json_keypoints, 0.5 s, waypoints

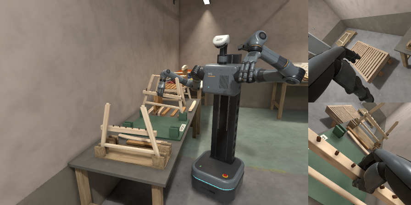R 138 -567 265, 0 -11 -99, 93 36 -4, 19, tips 17 27 123, 25 63 124, 6 63 124, -14 63 121. L 531 293 549, 0 0 -100, -100 0 0, 96, tips 17 13 122, 29 -106 123, 6 -107 125, -18 -107 121. Base. Camera 1582 531 703, -74 -62 -27, -63 77 -4
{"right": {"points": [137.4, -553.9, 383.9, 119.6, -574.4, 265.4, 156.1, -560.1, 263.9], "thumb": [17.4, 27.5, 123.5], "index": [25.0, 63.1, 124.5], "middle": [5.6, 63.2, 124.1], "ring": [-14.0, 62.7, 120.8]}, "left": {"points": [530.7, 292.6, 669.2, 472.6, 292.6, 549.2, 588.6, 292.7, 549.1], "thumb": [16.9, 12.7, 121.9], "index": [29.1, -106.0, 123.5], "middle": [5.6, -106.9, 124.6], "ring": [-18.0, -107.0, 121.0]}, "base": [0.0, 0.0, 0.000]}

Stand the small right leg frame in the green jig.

{"right": {"points": [135.0, -546.2, 347.4, 123.3, -562.0, 228.4, 146.2, -553.0, 227.5], "thumb": [23.5, 73.5, 98.5], "index": [23.0, 35.4, 111.0], "middle": [5.6, 50.1, 119.0], "ring": [-14.0, 57.0, 118.8]}, "left": {"points": [530.7, 293.7, 668.9, 472.6, 293.6, 548.9, 588.6, 293.7, 548.9]}}
